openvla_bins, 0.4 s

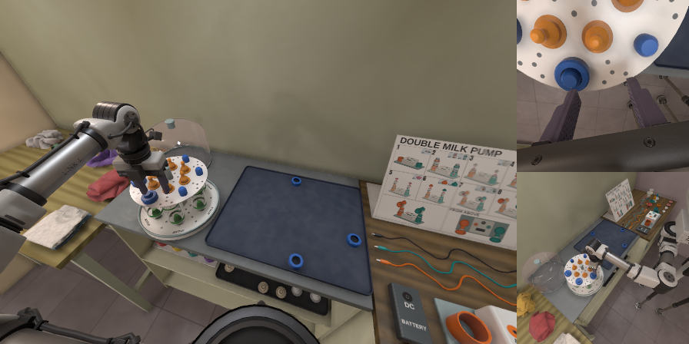R -303 51 559, 0 75 66, 100 -2 3, 55. Base. Camera 627, 0 -75 -66

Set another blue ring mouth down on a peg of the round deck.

200 153 124 127 132 131 127 128 128 128
